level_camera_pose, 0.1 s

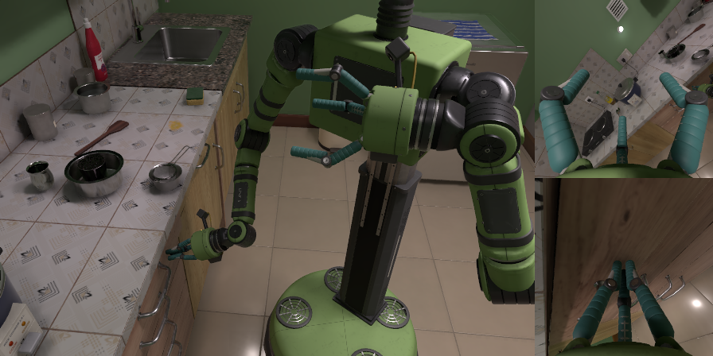R -276 906 792, -90 43 8, 29 45 84, 8. L 45 274 495, -93 7 37, 37 30 88, 102. Camera 924, 0 62 78, 100 0 0
R431727448410543508529545584008 L511569374407507537537530588102

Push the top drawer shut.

R425727448410543508529545584009
